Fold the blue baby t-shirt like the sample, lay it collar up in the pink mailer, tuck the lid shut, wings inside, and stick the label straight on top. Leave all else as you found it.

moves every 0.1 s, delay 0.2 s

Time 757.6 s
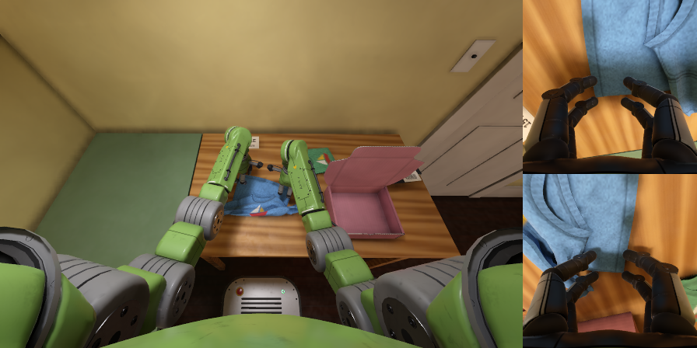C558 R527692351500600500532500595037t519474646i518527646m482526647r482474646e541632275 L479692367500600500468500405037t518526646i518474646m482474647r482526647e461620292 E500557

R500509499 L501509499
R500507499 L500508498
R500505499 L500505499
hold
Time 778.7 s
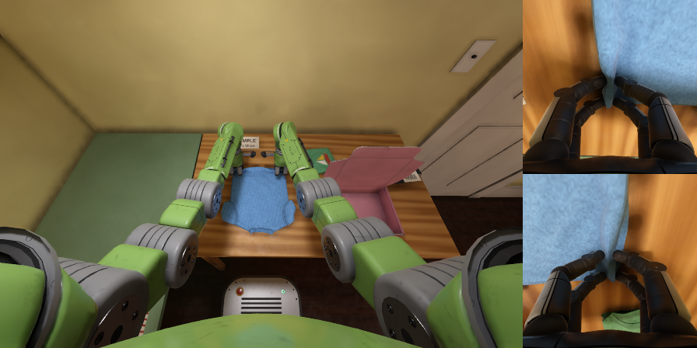C558 R522697378500600500501500600010t519486646i518512645m482515646r482487646e536618304 L471697379500600500499500400010t518514646i518488646m482487646r482513646e459618304 E500557

R500482498 L500482499
R501478498t500494501i500508501m500506501r500493501 L500478498t500505500i500493501m500494501r500506501
R502478495t500489500i500513500m500511500r500488500 L498477496t500510500i500487501m500488501r500512501
R504478493t500490500i500512500r500489500 L496478493t500511500i500487500m500487500r500513500
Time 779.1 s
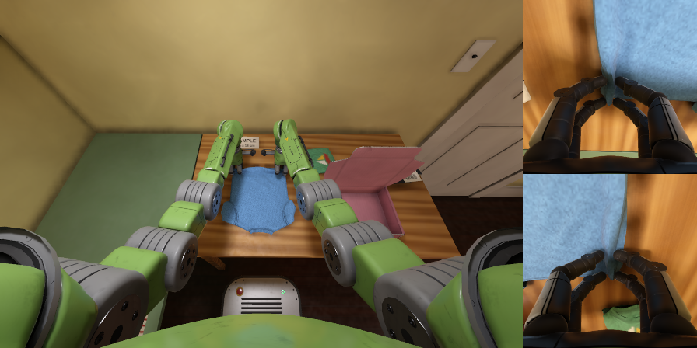C558 R522692378500600500501500600012t519485646i518513646m482515646r482486646e536619302 L471692379500600501499501400010t518514647i518488646m482487646r482513646e459618302 E500557

R507479490m500507500 L493480490i500491500r500509500
R510481487 L490481487
R512483484 L488482483
R513484482 L486484482
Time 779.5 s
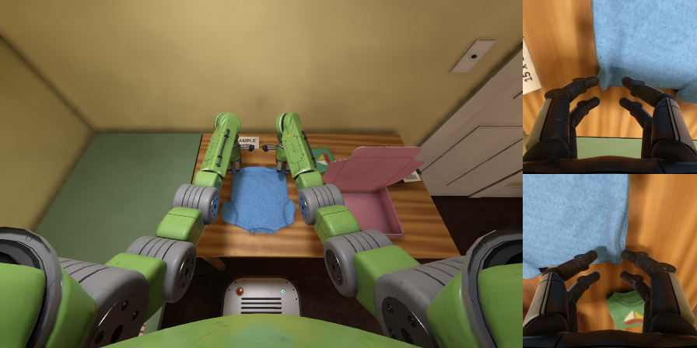C558 R524683375500600500501500600035t519475646i518525646m482525646r482475646e538621297 L469683376500600501499501400035t518526647i518475646m482475646r482525647e457619298 E500557

R512487484 L488488484
R510491488 L491492487e495504493
R506496493 L494496493e498504498
hold
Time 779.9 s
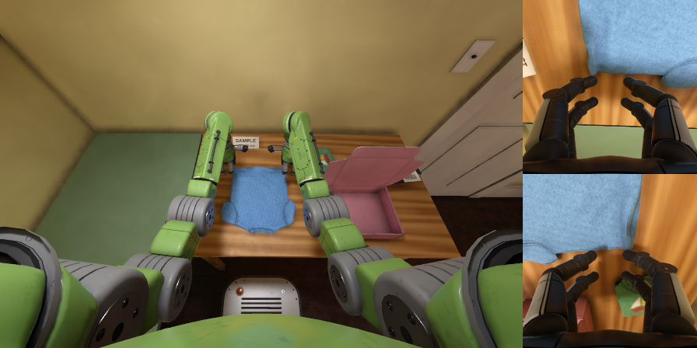C558 R530676368500600501501499600036t519474646i518526646m482526647r482474646e541624292 L463676369500600501499501400036t518526647i518474647m482474646r482526647e455621292 E500557

hold
hold
B501500500
B507501500
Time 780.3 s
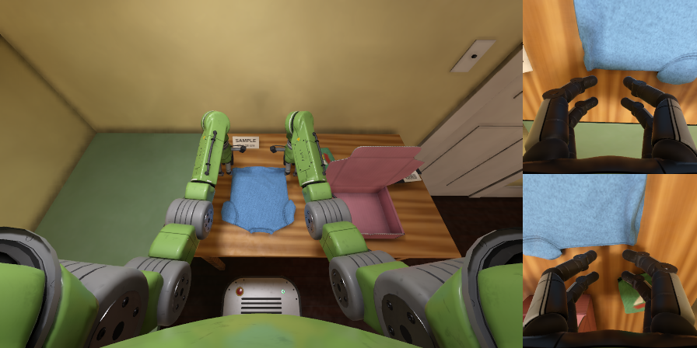C558 R531676368500600500501500600036t519474646i518526646m482526647r482474646e541623291 L463676368500600500499500400036t518526647i518474647m482474646r482526647e454621291 E500557

B518502500
B527503500
B529503500
B522503500
